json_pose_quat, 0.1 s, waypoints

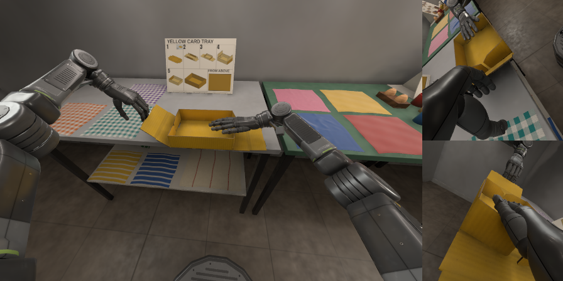R 595 -19 835, -14 47 -87, 5 88 46, 28, tips 54 104 75, 26 140 101, 4 153 102, -18 145 97, -40 123 85. L 602 381 924, 0 0 -100, -2 100 0, 57, tips 15 -11 124, 21 -83 125, 4 -83 125, -13 -84 122, -27 -85 109. Base. Head 6 36. Camera 161 10 1267, 70 9 -71, 10 -99 -2
{"right": {"position": [0.595, -0.019, 0.835], "rotation": [0.075, -0.008, -0.968, -0.240], "gripper": 0.028, "thumb": [0.054, 0.104, 0.075], "index": [0.026, 0.140, 0.101], "middle": [0.004, 0.153, 0.102], "ring": [-0.018, 0.145, 0.097], "little": [-0.040, 0.123, 0.085]}, "left": {"position": [0.602, 0.381, 0.924], "rotation": [0.001, -0.009, 1.000, 0.000], "gripper": 0.057, "thumb": [0.015, -0.011, 0.124], "index": [0.021, -0.083, 0.125], "middle": [0.004, -0.083, 0.125], "ring": [-0.013, -0.084, 0.122], "little": [-0.027, -0.085, 0.109]}, "base": [0.000, 0.000, 0.000], "head": [0.106, 0.627]}

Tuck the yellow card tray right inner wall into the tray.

{"right": {"position": [0.595, -0.019, 0.826], "rotation": [0.078, -0.004, -0.968, -0.239], "thumb": [0.054, 0.103, 0.076], "index": [0.027, 0.144, 0.097]}, "left": {"position": [0.603, 0.368, 0.929], "rotation": [0.001, -0.013, 1.000, 0.001], "gripper": 0.056, "index": [0.021, -0.083, 0.126], "ring": [-0.013, -0.085, 0.122]}, "head": [0.110, 0.627]}
